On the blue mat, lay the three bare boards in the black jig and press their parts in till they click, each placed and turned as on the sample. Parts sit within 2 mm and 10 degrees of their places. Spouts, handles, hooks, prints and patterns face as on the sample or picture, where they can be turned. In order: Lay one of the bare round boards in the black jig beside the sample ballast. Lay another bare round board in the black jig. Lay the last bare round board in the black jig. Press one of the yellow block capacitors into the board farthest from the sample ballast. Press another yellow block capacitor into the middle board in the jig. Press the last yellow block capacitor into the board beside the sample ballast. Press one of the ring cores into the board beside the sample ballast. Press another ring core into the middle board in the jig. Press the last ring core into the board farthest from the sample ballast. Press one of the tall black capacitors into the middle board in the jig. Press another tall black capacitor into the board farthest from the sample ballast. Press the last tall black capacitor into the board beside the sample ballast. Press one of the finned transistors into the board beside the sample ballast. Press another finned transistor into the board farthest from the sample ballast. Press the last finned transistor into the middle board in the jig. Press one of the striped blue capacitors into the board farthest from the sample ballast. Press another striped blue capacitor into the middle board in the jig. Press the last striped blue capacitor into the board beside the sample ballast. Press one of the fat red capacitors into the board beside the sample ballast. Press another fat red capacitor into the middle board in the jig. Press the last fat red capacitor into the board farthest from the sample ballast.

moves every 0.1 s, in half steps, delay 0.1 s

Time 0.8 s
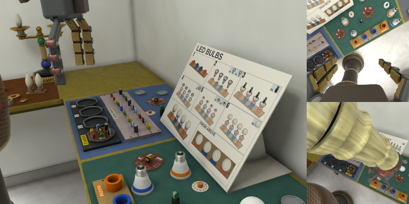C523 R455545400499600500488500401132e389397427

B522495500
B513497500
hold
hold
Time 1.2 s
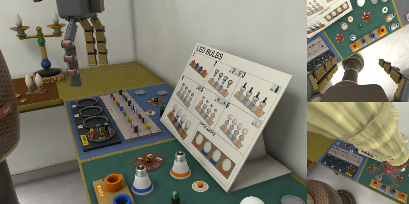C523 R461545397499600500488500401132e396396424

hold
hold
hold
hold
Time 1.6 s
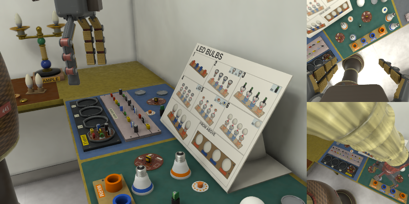C523 R461545397500600500488500401132e397397424

hold
hold
hold
R504502498500500498460
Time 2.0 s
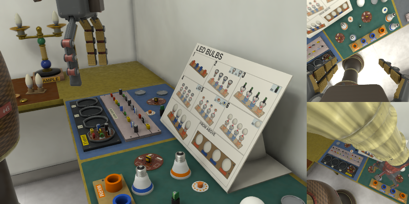C523 R461545397499600500488500401132e397397424

R515514493500500498460
R539538481500498500460
R564560467
R585582455500498500460
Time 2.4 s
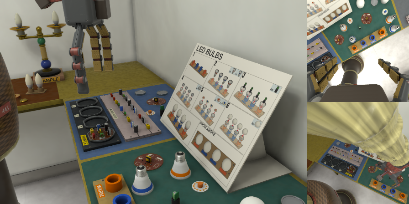C523 R466550395500600500488500401127e401400422

R596592450500498498460
R598596450498498498460
R598596450498496496460
R598596450498496496460
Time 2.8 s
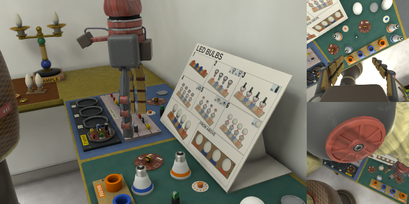C523 R486569384498600500490500401093e420419413

R600596450500496496460
R602594450498498496460
R598596450498498496460
R585596457498498496500
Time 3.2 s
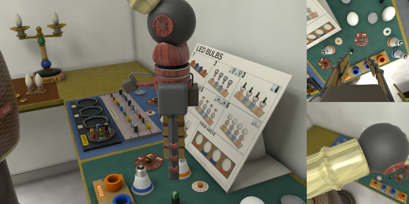C523 R507590374499600500492500400056e435444406

R568596467
R541586481498498496500
R517572493
R504544500
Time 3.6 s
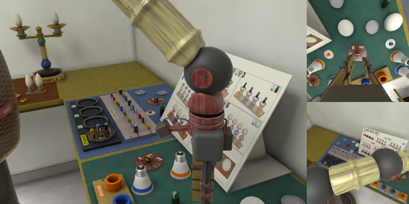C523 R519609368498600501493500400030e443471401

R500522502
R500504500
hold
hold
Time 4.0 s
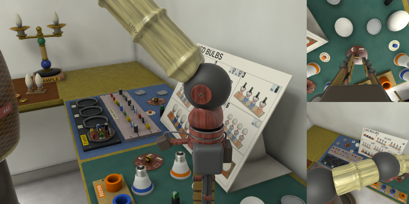C523 R519614368500600500493500400030e444478401

hold
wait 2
R496494504
R496492504
R496492504
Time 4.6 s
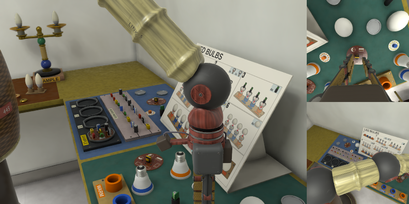C523 R519614368500600500493500400030e444477401

hold
hold
hold
R500500504500504500500
R502506504500508500500
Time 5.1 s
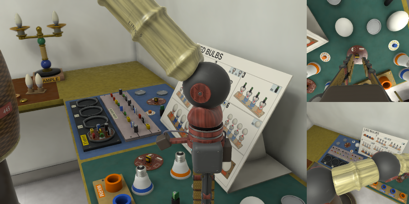C523 R519614368500600500493500400030e444477401

R502518506500510500500
R502528506500510500500
R500526506
R498514504500502498470
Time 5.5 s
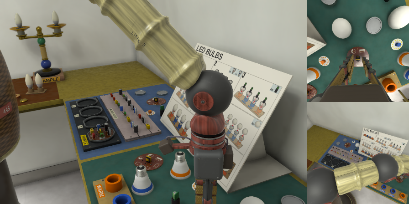C523 R520619369499600500486500401030e445481402

R498502502500500498500
R496498502
hold
hold
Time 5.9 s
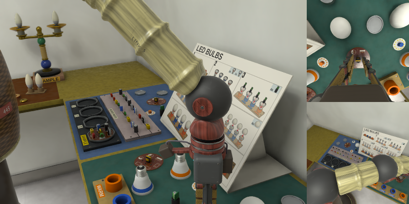C523 R520620369500600500486500401030e445483402

hold
R498496502
hold
hold
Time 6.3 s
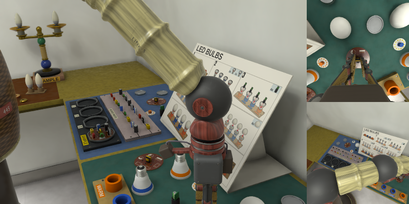C523 R520620369500600500486500401016e445484402

hold
R498486502
R498472502
R498440502
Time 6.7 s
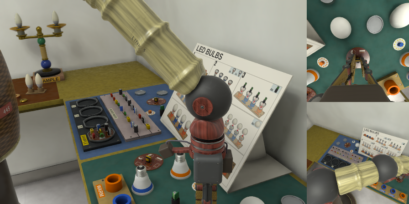C523 R520619369500600500486500401015e445483402

R494416502
R496400502
R493410509
R480440532500498502500
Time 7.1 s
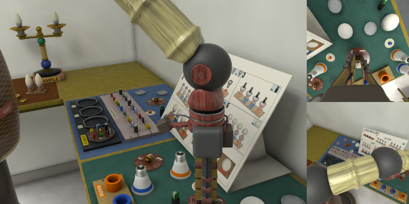C523 R520604369501600500486500401015e443470402

R462470557500494502500
R443490591500490502500
R429492612500488500500
R417494625500486500500
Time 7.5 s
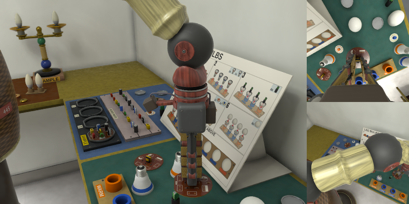C523 R512598382500600500491500400015e441456407

R416496627500486500500
R418498627502486502500
R418498627502486502500
R417498625502486502500
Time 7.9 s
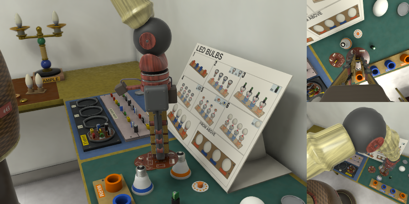C523 R495598407501600499501499400015e437443421

R418498627502486502500
R418498627502488502500
R418498625502486502500
R418498625502486502500
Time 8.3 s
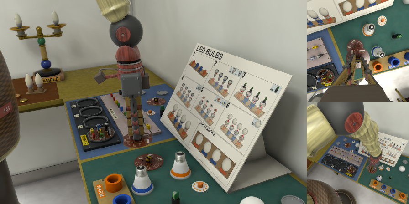C523 R479598433500600499510499400015e433435435

R418498625502486500500
R419496625502486500500
R417498625502486502500
R418498625502486502500
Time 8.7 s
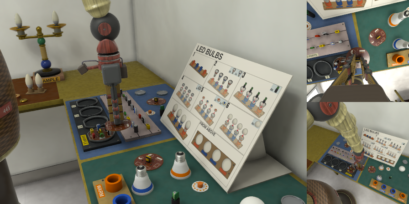C523 R462598458501600499520499402015e428430453

R418498625502488502500
R419496625502488500500
R419498623502486500500
R428506608502488502500
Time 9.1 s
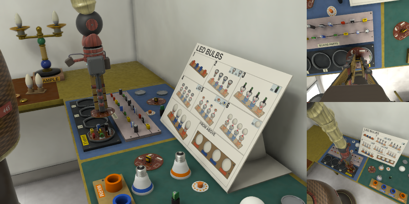C523 R446598483501600499529499404015e421428472

R443516589502490502500
R464536555e504536556
R484548525e519548537
R496544506502500500500e526546520
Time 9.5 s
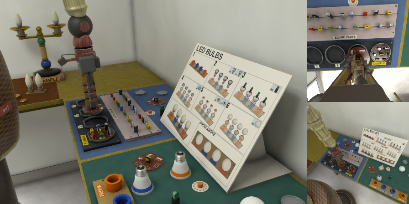C523 R435603499500600499534499406015e416430487

R500530500
R500510500
hold
hold
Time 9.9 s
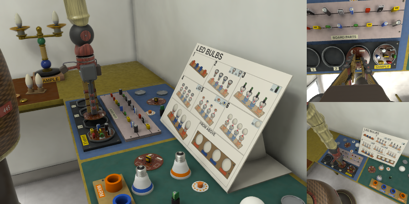C523 R436609499500600500534500406015e419436490

hold
hold
hold
hold
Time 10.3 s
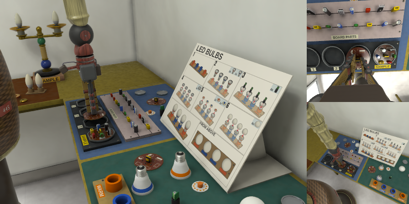C523 R436609500500600500534500406015e419437490

R500498494
hold
hold
hold
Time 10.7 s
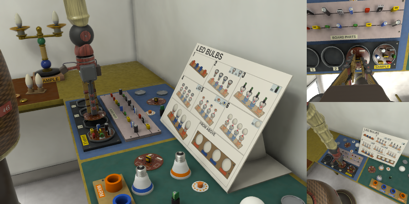C523 R436609499500600500534500406015e420437490

R498506494
R499516492
R499522492
R500518494
R500512496
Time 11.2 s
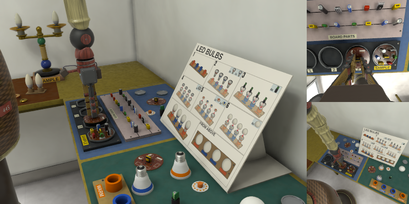C523 R436612498500600500534500406015e421440490

hold
hold
R498496500
hold
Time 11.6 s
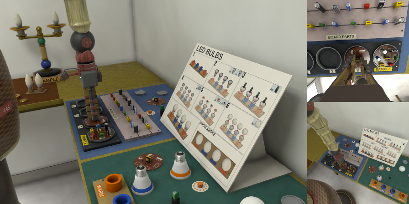C523 R436614498500600500534500406015e422441490

hold
hold
R496502500
R496506502
R496508502
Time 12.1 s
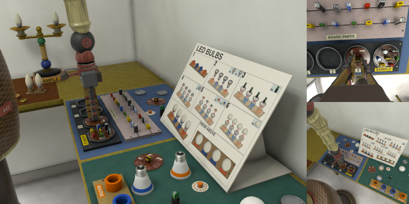C523 R436615498500600500534500406015e422442490

R498506500
R498504498
hold
hold
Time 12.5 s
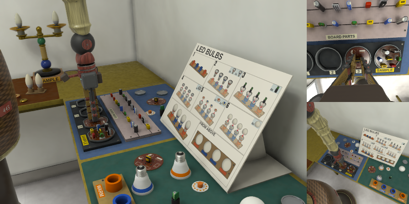C523 R436616499500600500534500406015e422443491

R498498498500500500510
R498498498500500500509
R498496498
hold
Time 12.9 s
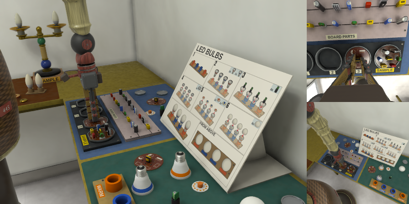C523 R436616498500600500534500406015e422443491

hold
hold
hold
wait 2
R498488498
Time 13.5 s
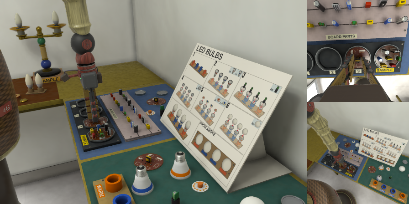C523 R436616498500600500534500406025e422443491

R498476498
R502450494
R507430487500498500505
R523424466500494500500
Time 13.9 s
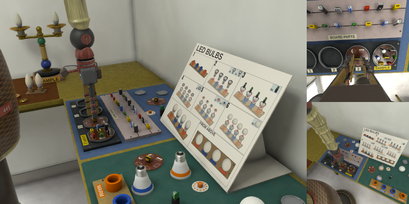C523 R436610498500600500535500406025e421439489

R541436441500488500500
R564460415500484500500
R578482398500482502500
R584496389498482502500
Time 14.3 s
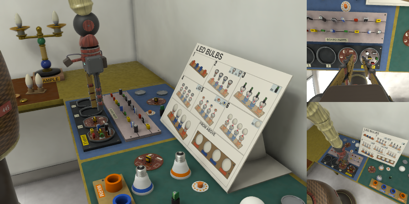C523 R446599485500600500543500410030e421428478

R586498389498480500500
R582498389498480498500
R582496389498480498500
R583496387498480498500
